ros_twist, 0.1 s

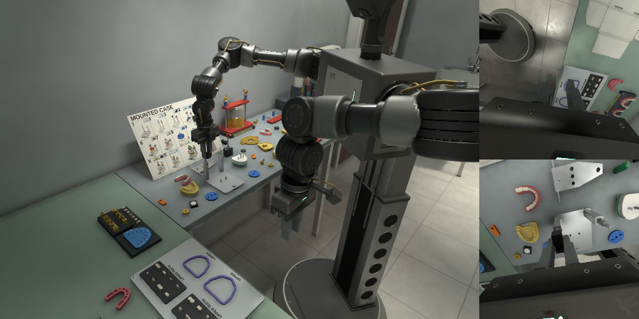R 553 -245 143, 0 0 -100, -84 -54 0, 17. L 430 370 252, 0 0 -100, 84 54 0, 28. Base. Camera 669 870 755, -19 -85 -50, -97 22 0

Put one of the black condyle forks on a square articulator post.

right_twist: {linear: {x: -0.007, y: 0.003, z: -0.064}, angular: {x: 0.00, y: 0.00, z: 0.00}}
right_gripper: {position: 0.000}
left_twist: {linear: {x: 0.000, y: 0.000, z: 0.000}, angular: {x: 0.00, y: 0.00, z: 0.00}}
left_gripper: {position: 0.028}
cmd_vel: {linear: {x: 0.000, y: 0.000}, angular: {z: 0.00}}
